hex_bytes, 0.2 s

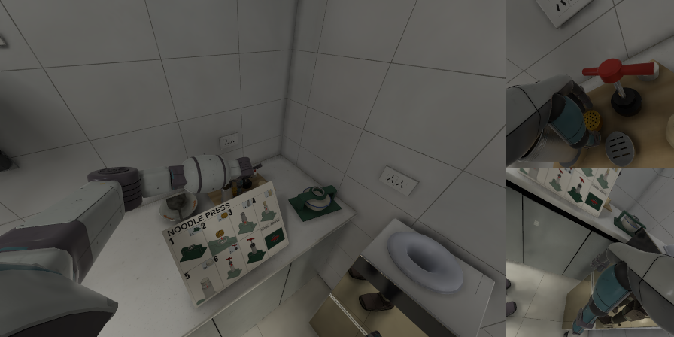R 352 729 25, 0 100 -1, -29 1 96, 119, tips 21 -14 152, 30 130 154, 6 130 154. L -103 712 717, 0 100 0, 67 0 -74, 55, tips 21 -20 153, 30 -96 155, 6 -96 155. Base. Head 18 38. Camera 754, 0 62 78, 100 0 0

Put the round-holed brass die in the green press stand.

8008008008008008000008008008008008008008008008007FA7FB833800800800AE58017BD80180083B80180083E800800800800800800
